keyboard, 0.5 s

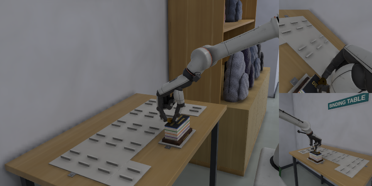R 109 441 1039, -1 100 0, -95 -1 30, 7, tips 22 46 177, 22 86 178, 9 63 100, -14 58 89, -30 57 80. Base. Camera 542, -1 30 95, 100 5 0

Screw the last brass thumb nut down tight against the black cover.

> thumb -18 -3 1 index 14 3 1
